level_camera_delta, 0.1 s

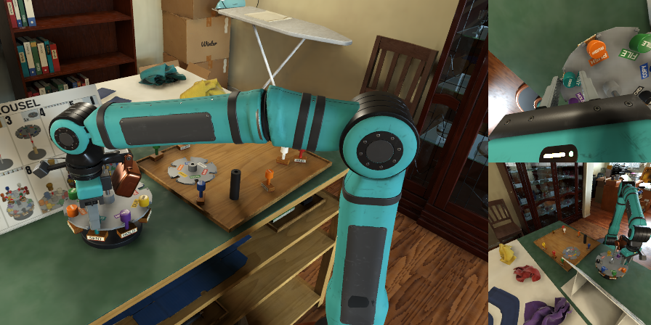R -292 596 684, 0 100 0, -41 0 91, 37. Camera 1523, 4 53 85, 100 -7 0

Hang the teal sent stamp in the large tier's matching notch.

R500500500500500500505
